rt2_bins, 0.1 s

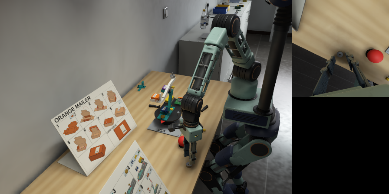R 184 459 59, 0 -1 -100, 69 -72 0, 42. Base. Camera -34 1288 865, 39 -77 -50, -90 -43 -4

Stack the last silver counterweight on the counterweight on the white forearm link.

0 128 128 121 128 128 128 177 128 128 128
